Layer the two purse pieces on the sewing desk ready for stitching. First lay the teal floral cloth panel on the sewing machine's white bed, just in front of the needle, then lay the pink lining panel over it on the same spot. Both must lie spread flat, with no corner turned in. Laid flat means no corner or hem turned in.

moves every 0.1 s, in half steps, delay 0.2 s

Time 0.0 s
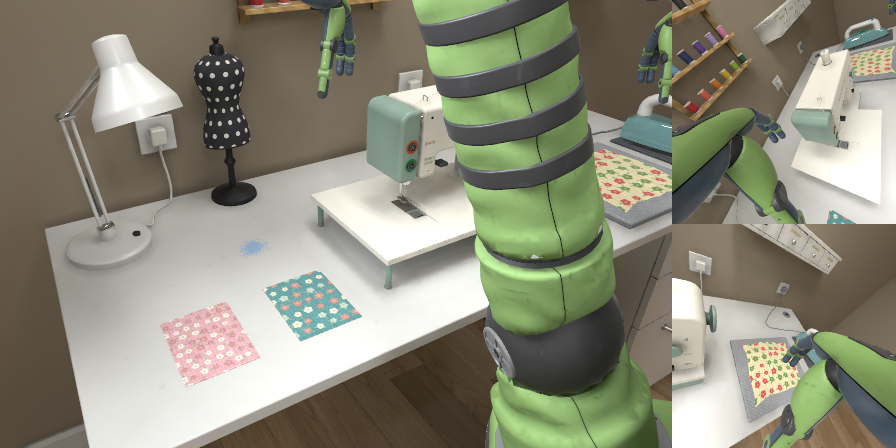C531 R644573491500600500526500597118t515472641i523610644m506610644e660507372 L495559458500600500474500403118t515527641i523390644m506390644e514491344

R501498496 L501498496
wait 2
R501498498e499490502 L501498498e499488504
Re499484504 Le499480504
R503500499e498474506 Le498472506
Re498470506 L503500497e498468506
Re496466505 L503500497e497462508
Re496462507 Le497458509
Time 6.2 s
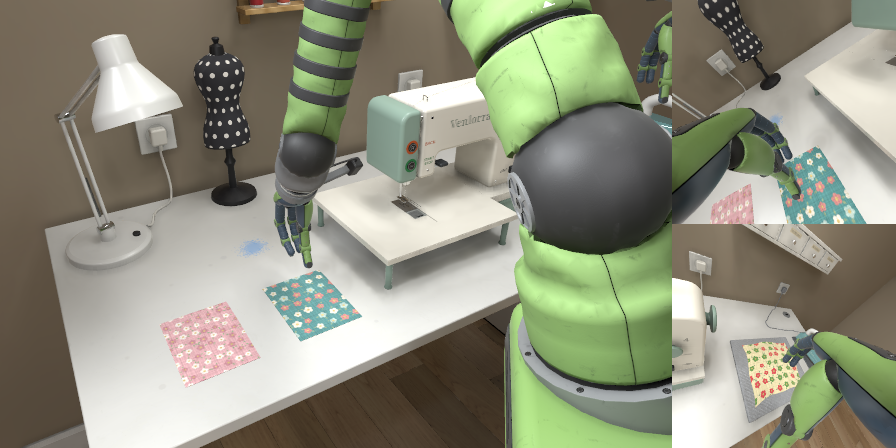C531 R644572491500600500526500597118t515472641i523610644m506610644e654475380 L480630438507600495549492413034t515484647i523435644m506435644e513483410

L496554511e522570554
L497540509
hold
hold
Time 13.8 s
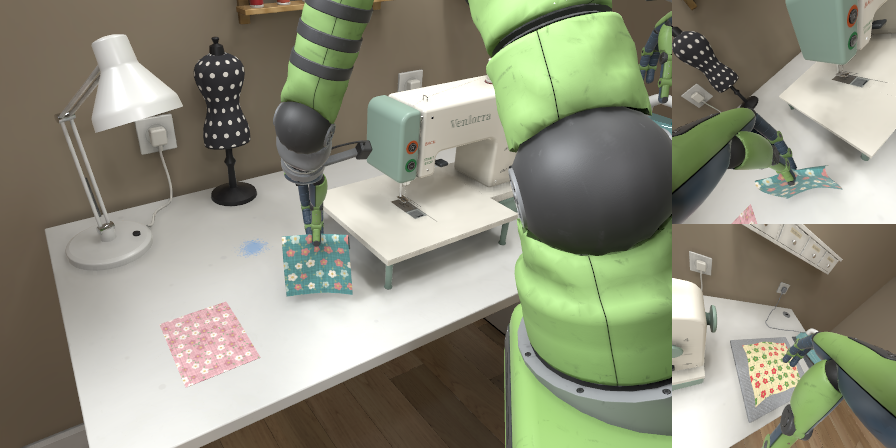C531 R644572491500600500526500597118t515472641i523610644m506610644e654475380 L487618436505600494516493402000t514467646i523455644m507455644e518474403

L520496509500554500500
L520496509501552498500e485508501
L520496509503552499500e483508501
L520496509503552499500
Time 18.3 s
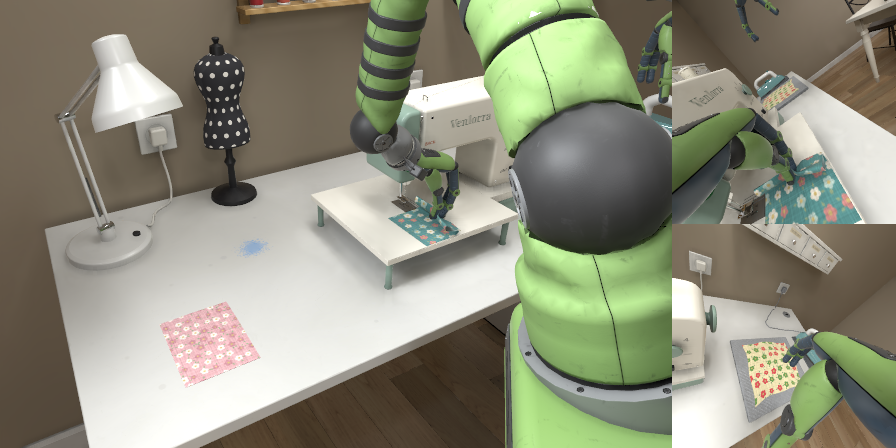C531 R644572491500600500526500597118t515472641i523610644m506610644e654475380 L544626469513598516415519451000t514466646i523455644m507454644e527489420

L504508499489500521500
L504510499490500518500
L504506499493500515500
hold
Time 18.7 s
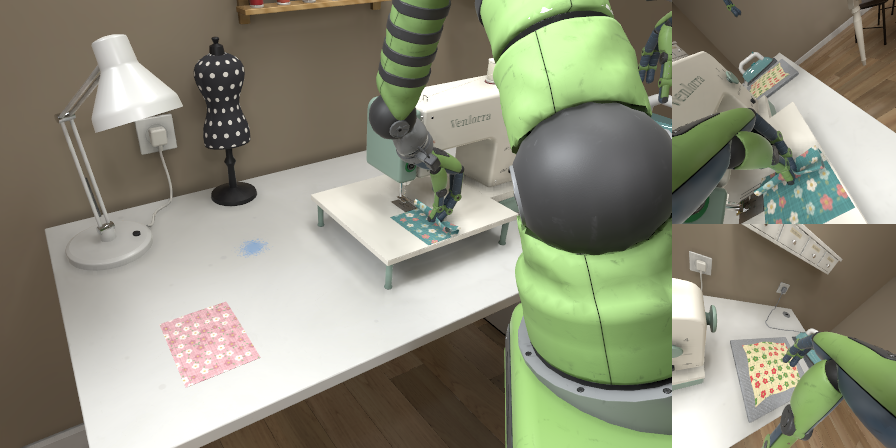C531 R644572491500600500526500597118t515472641i523610644m506610644e654475380 L544628469499600508413503450000t514466646i523455644m507454644e535486420

L501502498
hold
hold
hold
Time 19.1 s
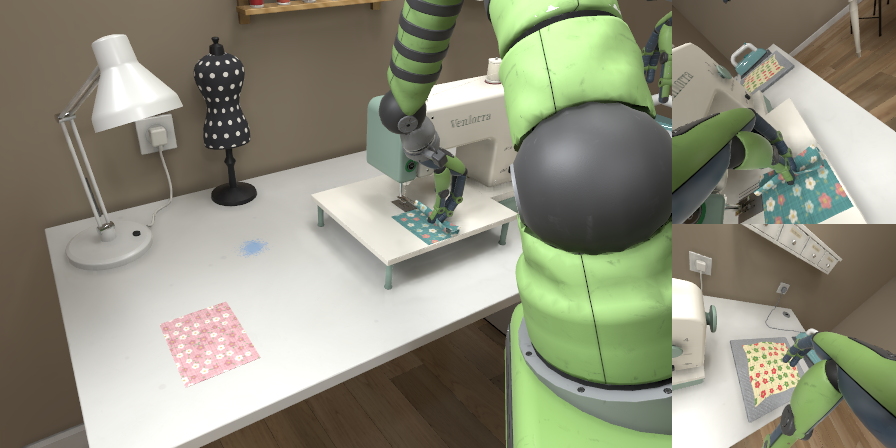C531 R644572491500600500526500597118t515472641i523610644m506610644e654475380 L544629469493600505414496450000t514466646i523455644m507454644e538486420

L501504498
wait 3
Lt502490500i499505497m499502498
Lt501499501i500497499m499496499
L499502497t501506501i500491500m500492500
Lt501508500i500490500m500492500
Lt502508500i500490501
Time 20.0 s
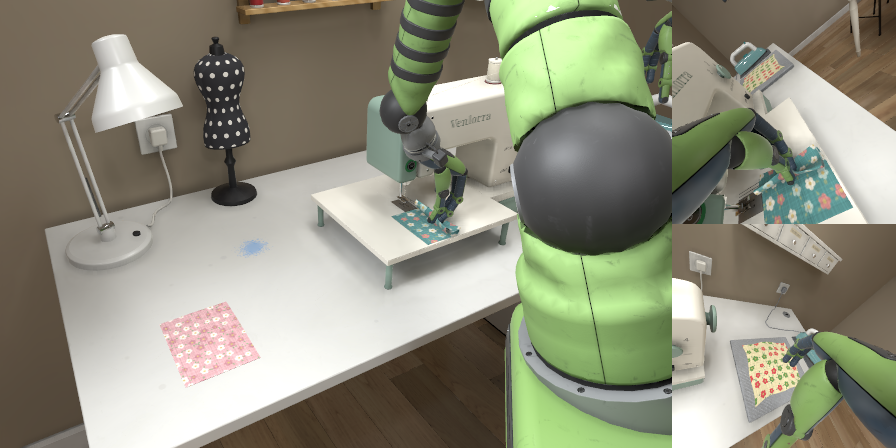C531 R644572491500600500526500597118t515472641i523610644m506610644e654475380 L544629469492600504414495450000t514466646i523454644m506453644e538486420

Lt501507500i501492501
Lt501506500i501494501
Lt501507500i501492501m500498500
L501502496t501508500i501492502m500497500
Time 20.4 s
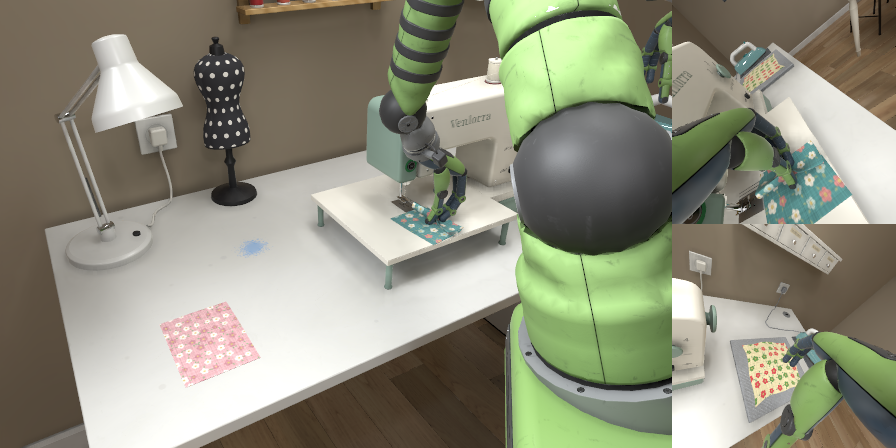C531 R644572491500600500526500597118t515472641i523610644m506610644e654475380 L544629469492600504414495450012t515472646i522446643m506445644e538486420

L503504497t501508500i500491502m500496500
Lt501509500i500490502m500495500
L501504498t501508500
Li501491502
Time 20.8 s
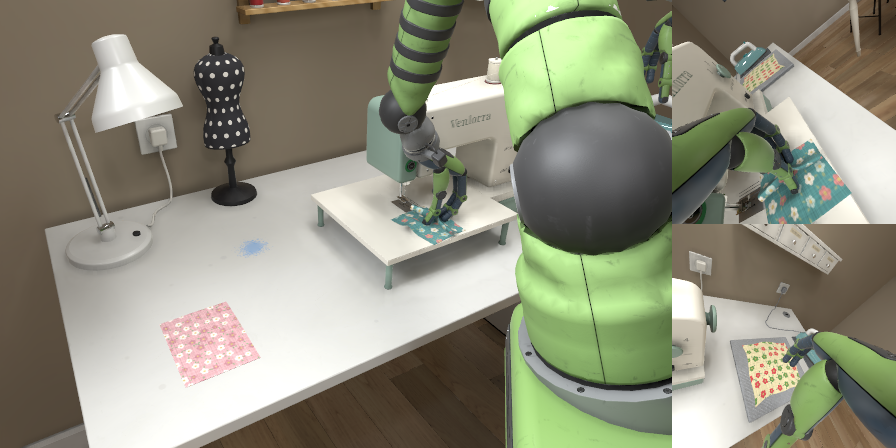C531 R644572491500600500526500597118t515472641i523610644m506610644e654475380 L544629469492600505414495450022t515478647i523441643m506442644e538486420

L499506497t501509499i501490501m500496500
Lt500509499i501491501
L499506496t500511499i501490501m500495500
Lt500512498i501491501m500496500
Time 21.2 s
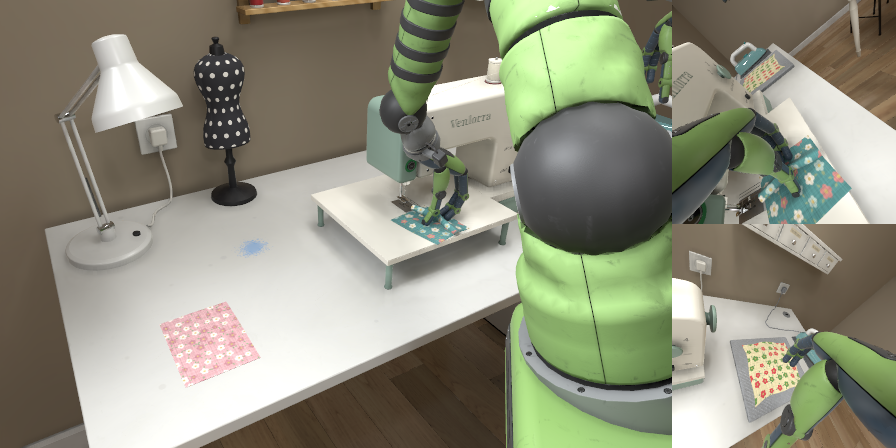C531 R644572491500600500526500597118t515472641i523610644m506610644e654475380 L544629469492600505413496450030t516482647i523435644m506438644e538486420

L499504496501500498500t500512498i500491501m500496500
L501504498i500490501m500495500
Lt499502500i500488501m500494500
L503504499503500499500t499502500i501488501m500494500
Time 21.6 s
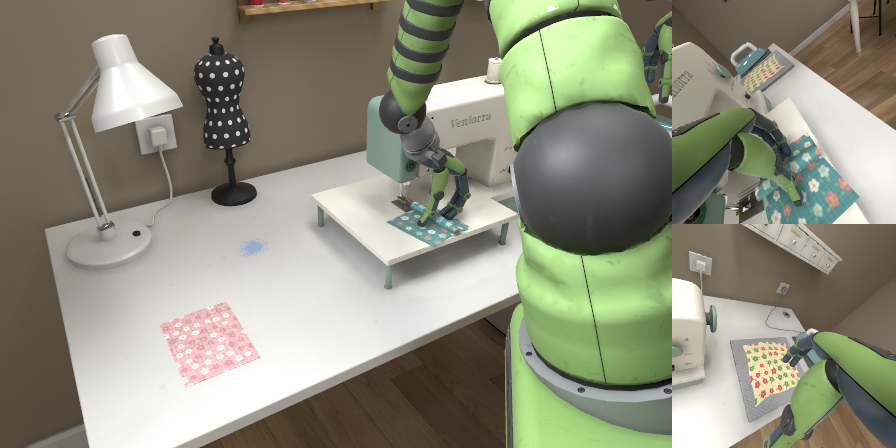C531 R644572491500600500526500597118t515472641i523610644m506610644e654475380 L544629469493600505414496450047t516492646i523429643m506432644e538486420

L501506498503500499500t499503500i501489501m500495500
Lt500505499i501489501m500495500
L499504497501500498500t500506499i500490501m500495500
L499504496501500498500t500507499i500490501m500494500
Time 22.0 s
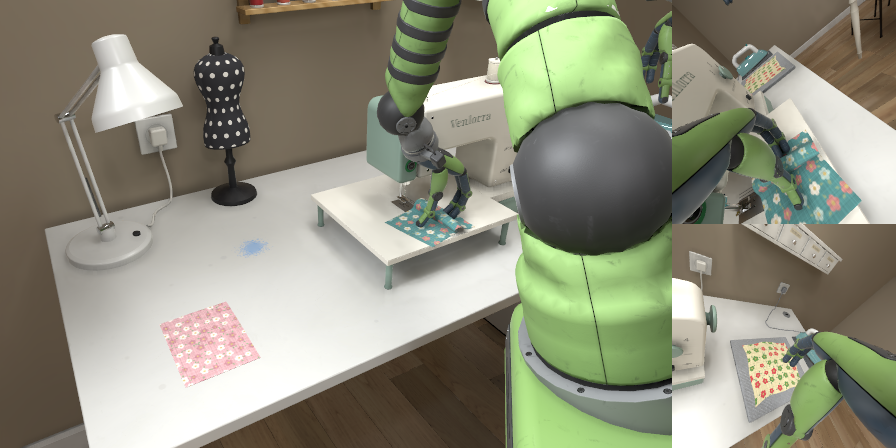C531 R644572491500600500526500597118t515472641i523610644m506610644e654475380 L544629470494600506413498450058t515495646i523420643m506425644e537487420

L501504496501500498500t500506499
L501504496501500498500t500506499i500490500m500495500
Lt500505499i501491500m500495500
L501506498t501506498i501491499m500494499
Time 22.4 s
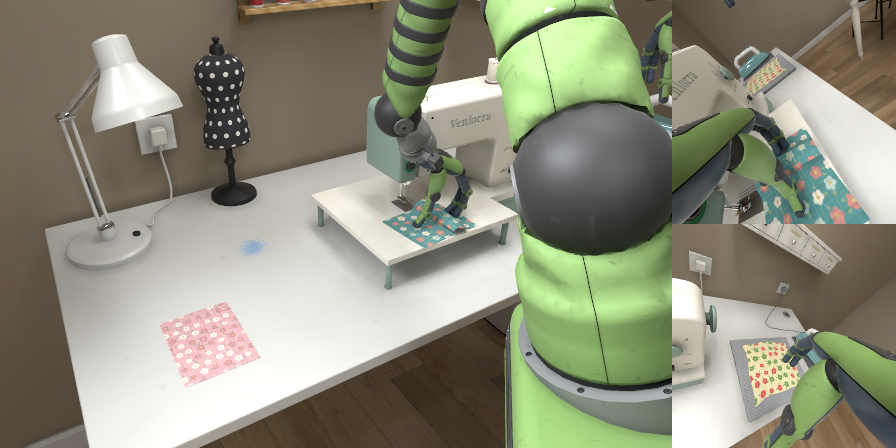C531 R644572491500600500526500597118t515472641i523610644m506610644e654475380 L544629469496600506413500450072t515503645i523413644m506419644e536487420

L501504498502500501500i501495500m500496500
Li500498500
Lt500497501i500503501m500503500
L499504497500500500500t500490503i499508501m500505500
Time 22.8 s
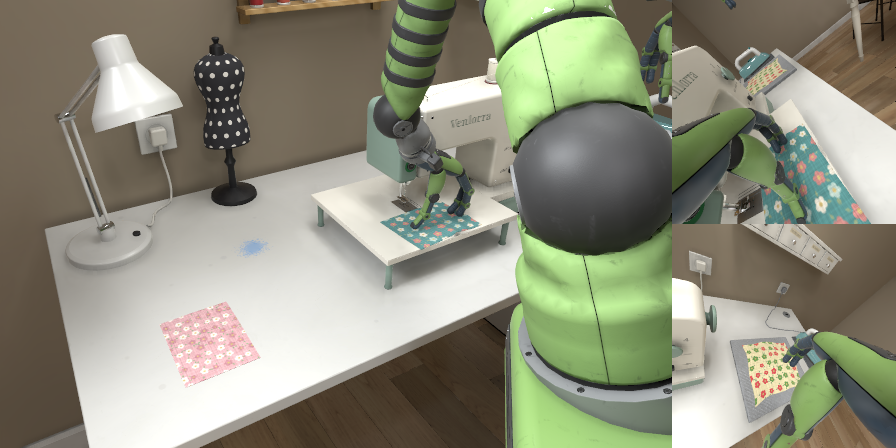C531 R644572491500600500526500597118t515472641i523610644m506610644e654475380 L544629470497600507413501450085t515508643i523404643m506412643e536487420

Lt500485504i499512500m500507499
L499504497t500485504i499512500
Lt501488503m500504500
Lt501494501i500501500
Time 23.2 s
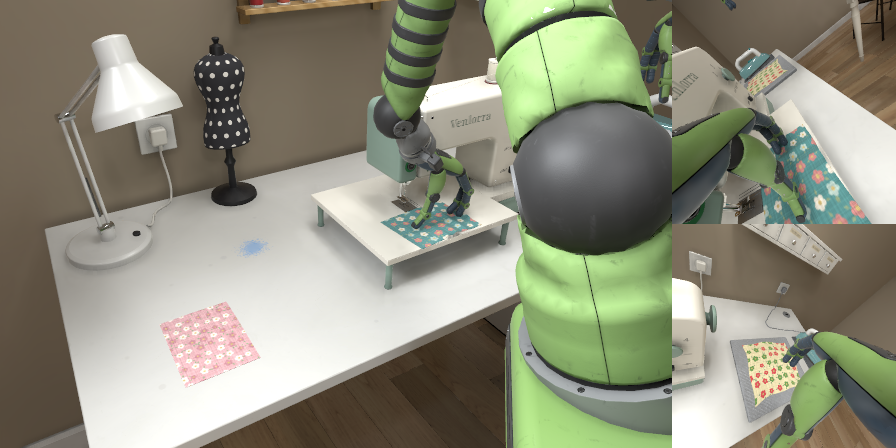C531 R644572491500600500526500597118t515472641i523610644m506610644e654475380 L544629470497600507413501450077t515505644i523409644m506417644e536487420

Lt501500500i501497501m500500501
Lt501500500i501497500m500501500
Lt501499500i501498500
hold
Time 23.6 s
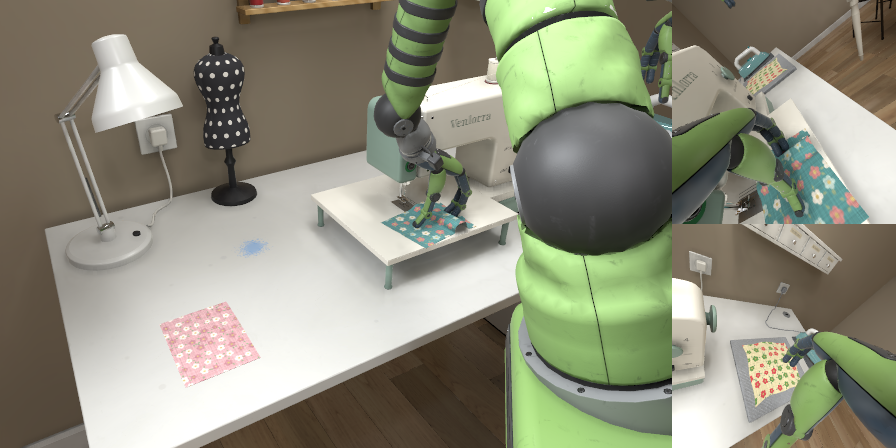C531 R644572491500600500526500597118t515472641i523610644m506610644e654475380 L544629470496600507413500450068t514501645i523416644m506420644e536487420

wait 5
L501504496500500500500t501499500
Lt501502500i500497501m500495501
Lt501503499i500499500m500494500
L501504498t501509498i500493500m500487500
Lt500514500i500489501m500488500
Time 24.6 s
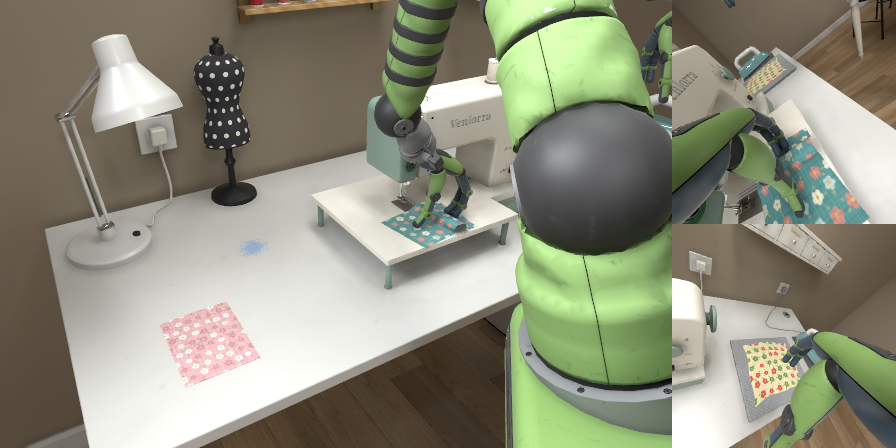C531 R644572491500600500526500597118t515472641i523610644m506610644e654475380 L544629470496600506414500450071t514502644i523414643m506419644e536487420

Lt500516500i500488501
Lt500512500i500489501m500496500
hold
Lt501508497
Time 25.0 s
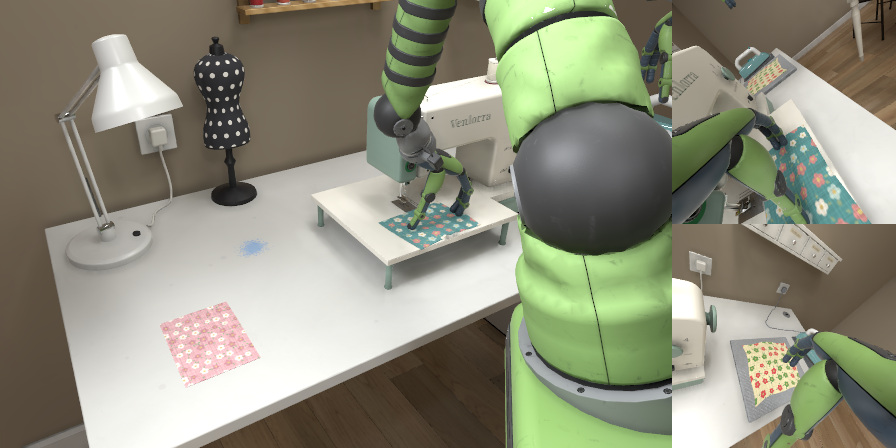C531 R644572491500600500526500597118t515472641i523610644m506610644e654475380 L544629470496600506413500450095t514516645i523405644m506406644e536487420

Lt501500500i500505500m500503500
L499504496500500500500t500492503i500510500m500505500
Lt500485505i500513500m500506500
Lt500486502i500513500m500508499
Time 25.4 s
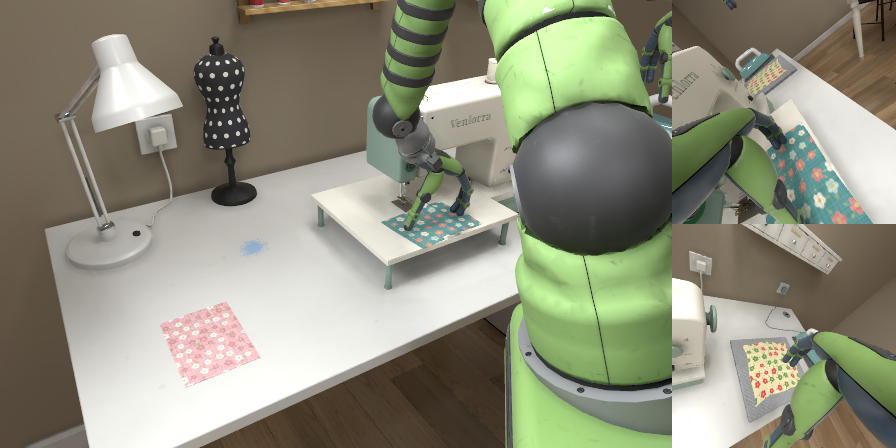C531 R644572491500600500526500597118t515472641i523610644m506610644e654475380 L544629470497600507413501450102t515522643i523403644m506407644e536487420

Lt500496500i500503500m500503500
L503504499t501499498i501500500m500503500
Lt501500498i501499500m500502500
hold
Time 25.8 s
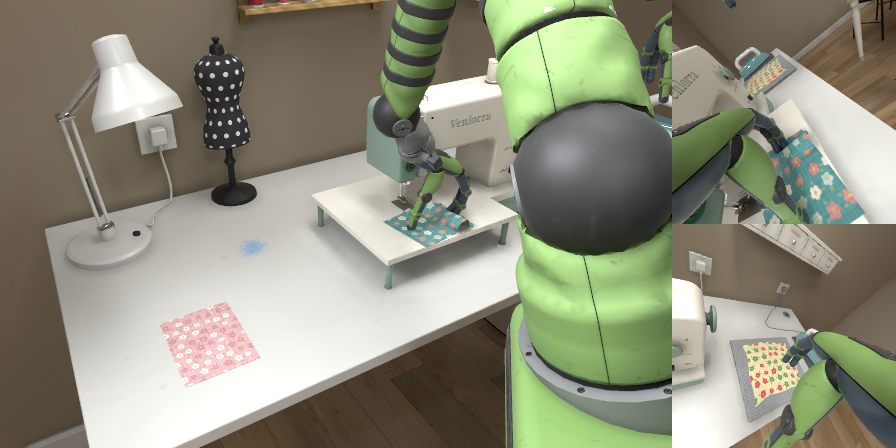C531 R644572491500600500526500597118t515472641i523610644m506610644e654475380 L544629469496600506414500450085t514515645i523415644m506414643e536487420

Lt500499502i500501500m500502500
hold
Lt500499502m500501500
L499504497
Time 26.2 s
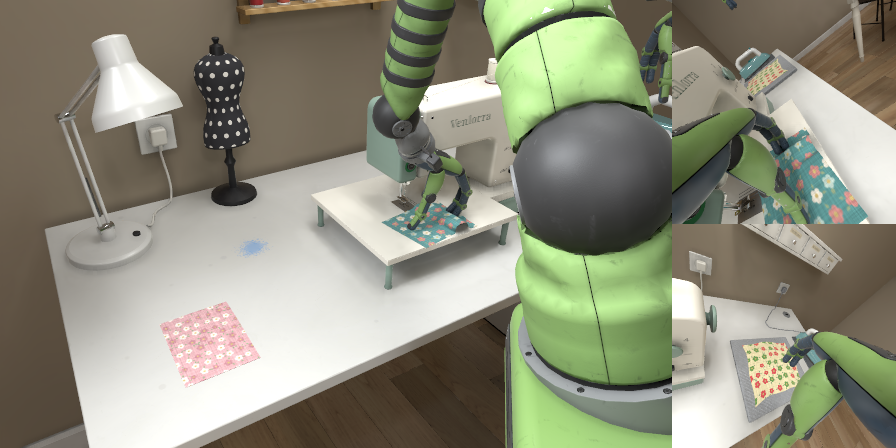C531 R644572491500600500526500597118t515472641i523610644m506610644e654475380 L544629470497600507414501450085t515515644i523415643m506416643e536487420

L499506497503502499500
hold
hold
L499504497t500499501i500495501m500495501
L499504497501500496500t500497500i500494500m500493500
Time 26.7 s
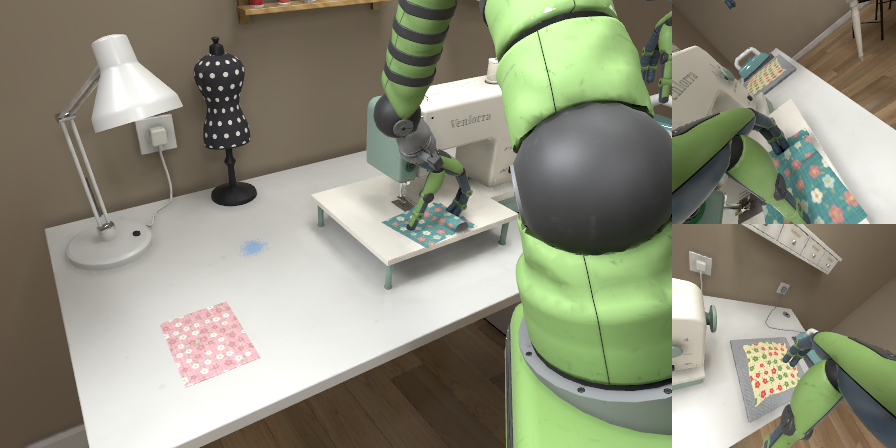C531 R644572491500600500526500597118t515472641i523610644m506610644e654475380 L544629470496600507413500450085t515516645i523415643m506416643e536487420

Lt500499500i500486500m500486500
Li500492500m500494500
Li500489500m500492500
L499504497503500497500t500500498i500497500m500497500
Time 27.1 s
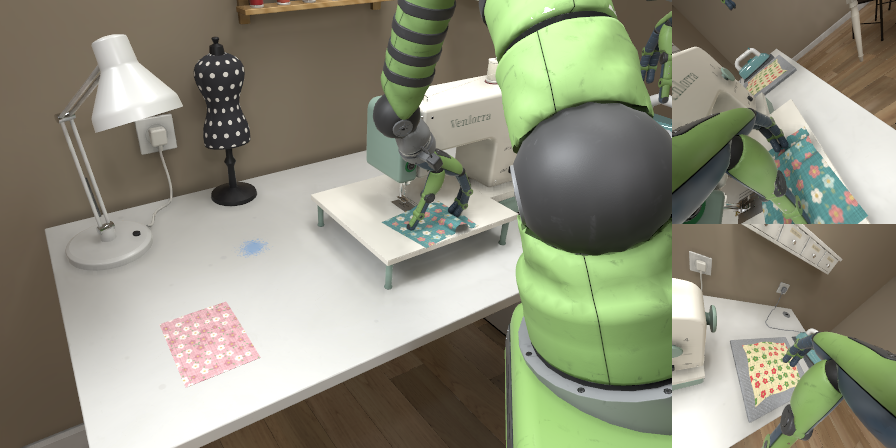C531 R644572491500600500526500597118t515472641i523610644m506610644e654475380 L544629470497600507413501450092t515516644i523409644m506409644e536487420

Lt501506497i500493500m500492500
Lt501513495i500491500m500489500
Lt501515494i500489500m500489500
Li500494500
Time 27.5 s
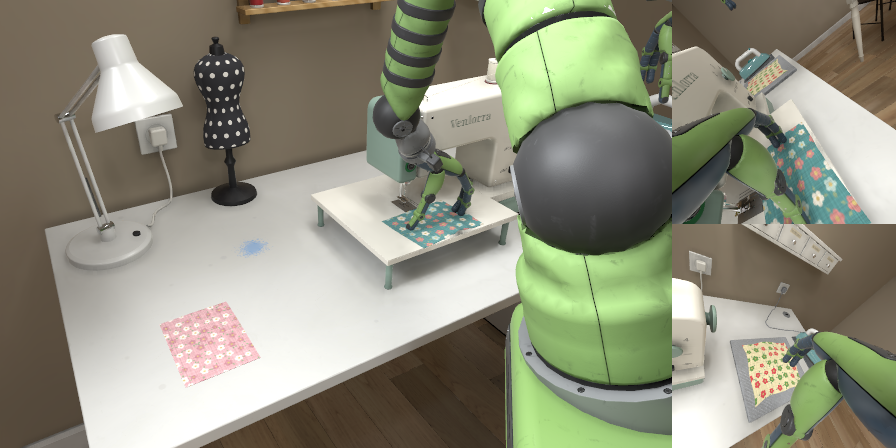C531 R644572491500600500526500597118t515472641i523610644m506610644e654475380 L544629470497600507413501450103t514518643i523400644m506401644e535487420

Lt500501500i500497500
Lt500495503
Lt500494503m500499500
Lt500497502
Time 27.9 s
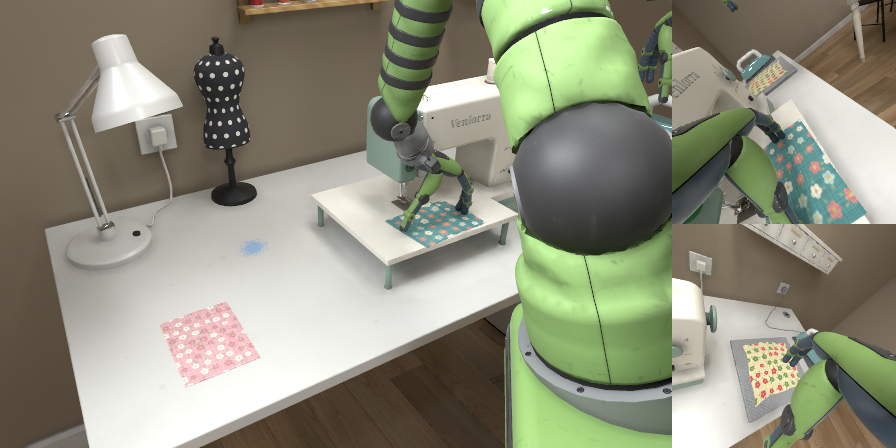C531 R644572491500600500526500597118t515472641i523610644m506610644e654475380 L544630470498600508413503450118t515532638i523390644m506391644e535488421

L501496498i500501500
L501488498504500495500
L503480499505502491500
L510478501506502487500m500501500
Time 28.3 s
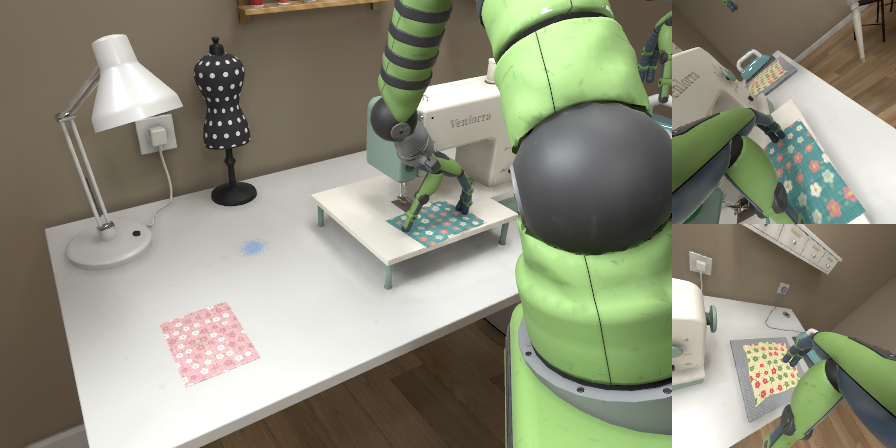C531 R644572491500600500526500597118t515472641i523610644m506610644e654475380 L544630470498600508413502450118t515528641i523389644m506390644e535488421

L518482504506502487500
L523494506
L521504507504500495500
L515510505
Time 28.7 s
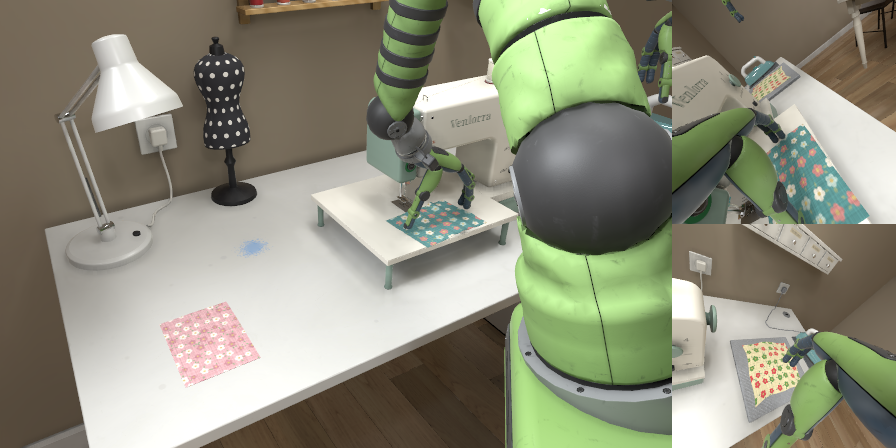C531 R644572491500600500526500597118t515472641i523610644m506610644e654475380 L545627470503599511413508451118t515527641i523390644m506390644e533487420

L508510503
L503506499
L499504496
L494504494
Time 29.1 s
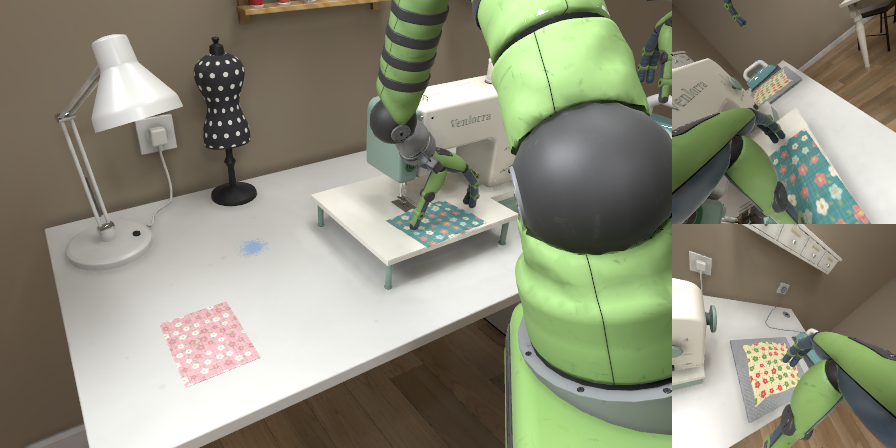C531 R644572491500600500526500597118t515472641i523610644m506610644e654475380 L547628471506599512413511451118t515527641i523390644m506391644e533488421

L487502489501502498500
L478502484501504498500
L471502480501506498500
L465502478501506498500
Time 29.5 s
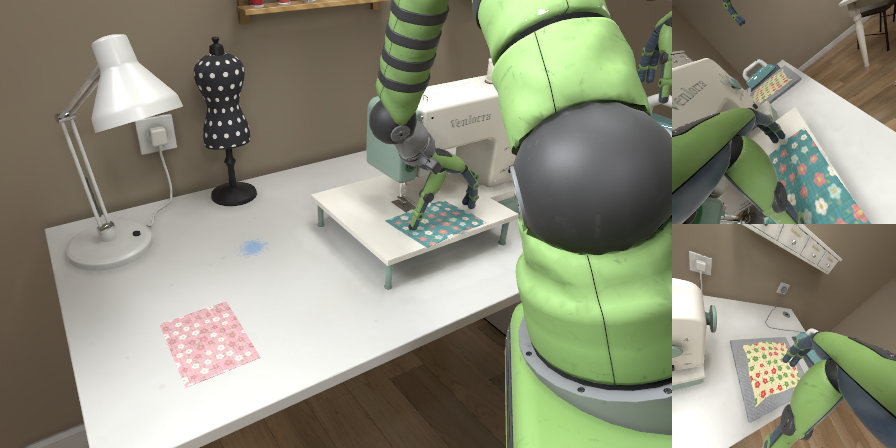C531 R644572491500600500526500597118t515472641i523610644m506610644e654475380 L547628471505599512413510451118t515527641i523390644m506391644e533488421

L463502477501506498500
L462502475501506498500
L464504475501506498500
L469504479
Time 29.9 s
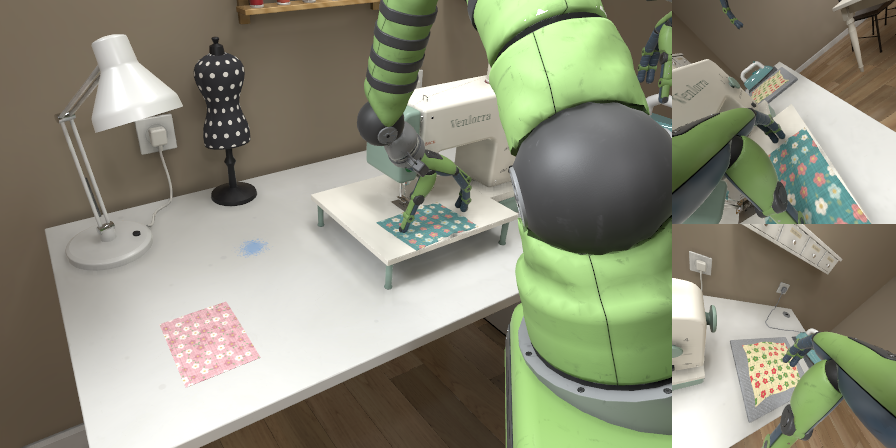C531 R644572491500600500526500597118t515472641i523610644m506610644e654475380 L542628468506599512412510454118t515527641i523390644m506391644e530488420

L475504481501504498500
L480504485
L485504489
L491504490501502498500t501500500
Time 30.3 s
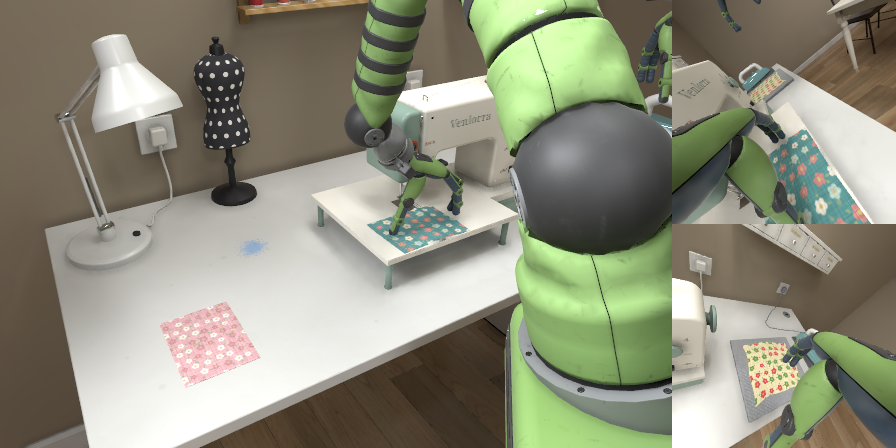C531 R644572491500600500526500597118t515472641i523610644m506610644e654475380 L537628465506599511411510456118t515527641i523390644m506391644e527488420

hold
hold
hold
L499500497t501499500
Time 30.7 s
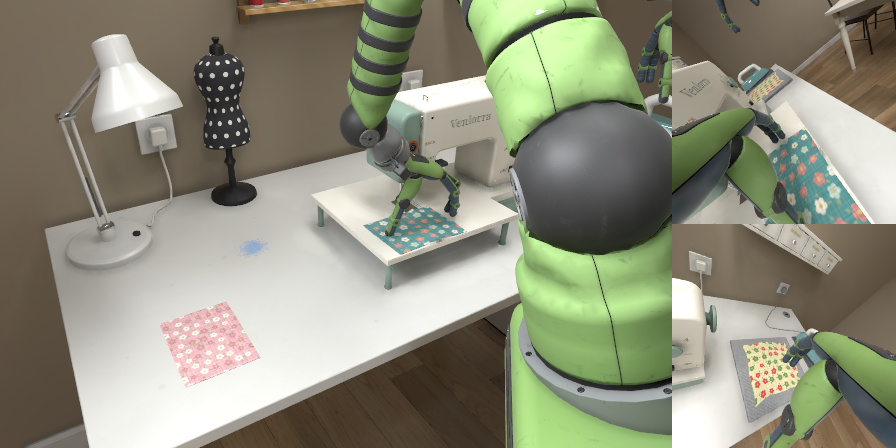C531 R644572491500600500526500597118t515472641i523610644m506610644e654475380 L536628464506599511410510457118t515527641i523390644m506391644e526488419

L499486496
L496470494501498498500
L489458488500492500500t501499500
L479456480499482502500t500501500
L466458470497472503500e494456462
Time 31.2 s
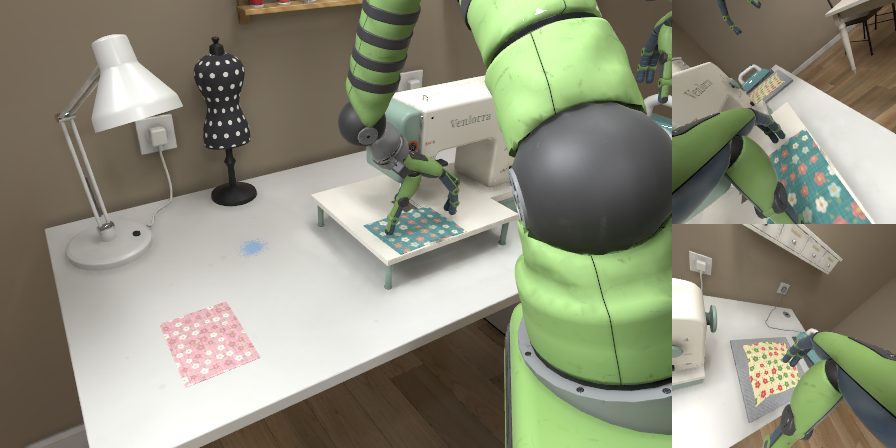C531 R644573491500600500526500597118t515472641i523610644m506610644e654475380 L535626464506599511410511457118t516526641i523390644m506391644e526488419

L454462461494462504500
L443462456494456506500
L438462452494452506500t499494502i500503500m500503500
L434464450494450506500t499488503i500509500m500508500
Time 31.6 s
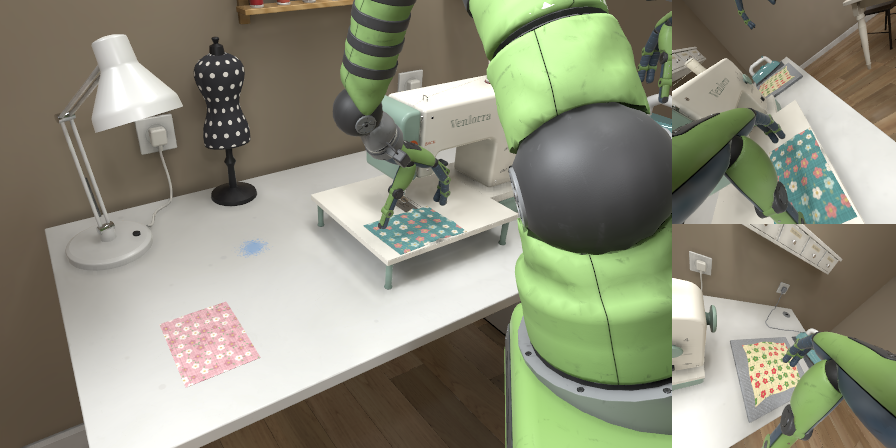C531 R644572491500600500526500597118t515472641i523610644m506610644e654475380 L530620460503599510417508444118t516527641i523390644m506391644e525481413

L431468447494448506500t499487504i500512500m500512500
L426474445492448506500t500488500i500512500m500512500
L422480444492448504500i500512500m500512500
L414486443496448501500t500496498i500512500m500512500
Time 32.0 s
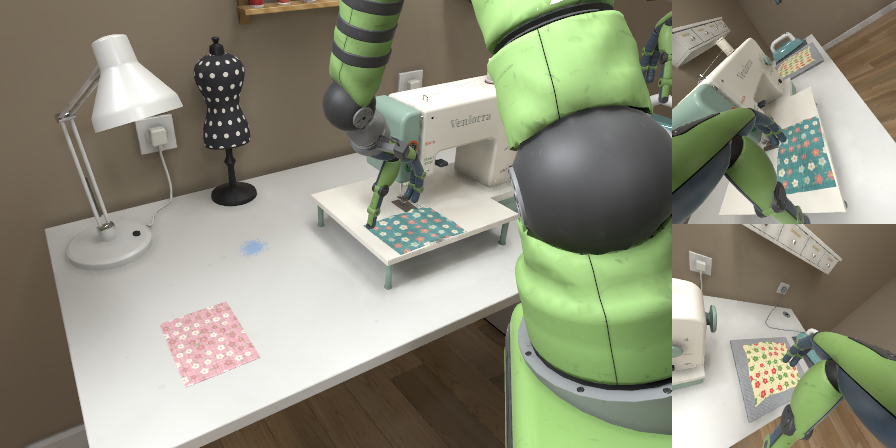C531 R644572491500600500526500597118t515472641i523610644m506610644e654475380 L519615453498600507435504424100t515515645i523400644m506400644e521473404

L410492442497448497500t500494500i500512500m500512500
L406498441499448497500t500494501i500512500m500512500
L402502440499448496500i500512500m500512500
L400504439499448496500t500493499i500512500m500512500
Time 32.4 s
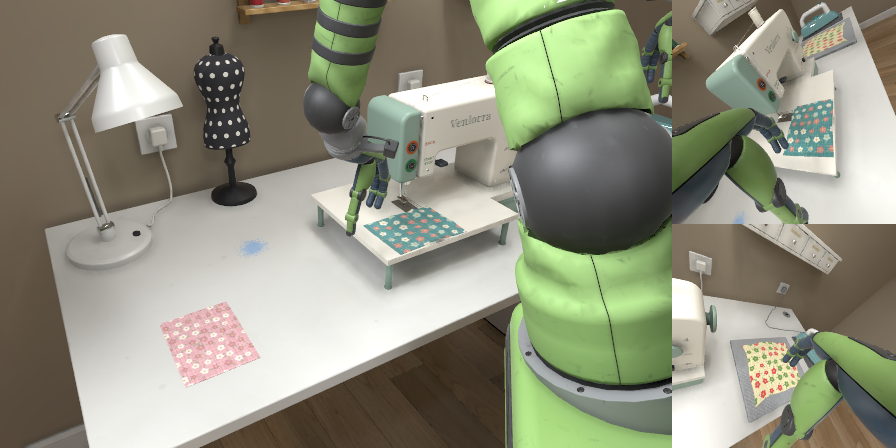C531 R644572491500600500526500597118t515472641i523610644m506610644e654475380 L506613444496600503458501409080t515510647i523415644m506415644e517470397

L398506438499448496500t500493501i500512500m500512500
L400508439499448496500t500489502i500506500m500506500
L402510441499448497500t500488502i500505500m500505500
L401512443497448497500t500489501i500503500m500503500
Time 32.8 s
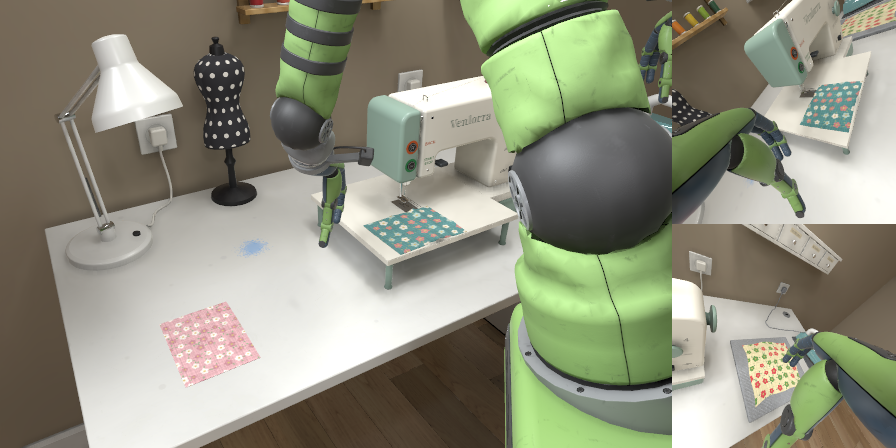C531 R644572491500600500526500597118t515472641i523610644m506610644e654475380 L490614436498600502485502401055t515501645i523430644m506430644e512470395

L400516447497448497500t500489501m500503500
L391522447497452495500t500498500i500503499m500502499
L384528444497456495500t500499500i500501500m500501500
L375536445496458494500t500500499
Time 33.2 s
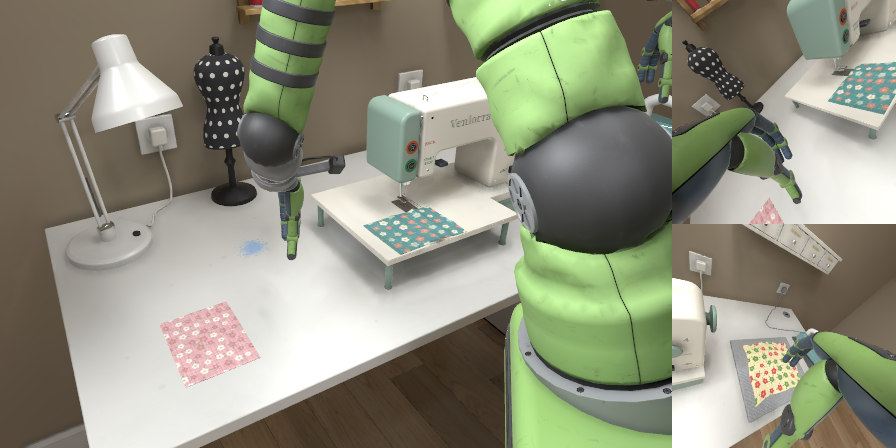C531 R644572491500600500526500597118t515472641i523610644m506610644e654475380 L475617427500600500512500401038t515487647i523434644m506434644e507472395

L371544446494460494500t500493501i500503500m500502500
L373550451494462494500t500498500i501500500m500500501
L378556455494464494500t500498500i500499500m500499500
L398562466493470496500m500499500
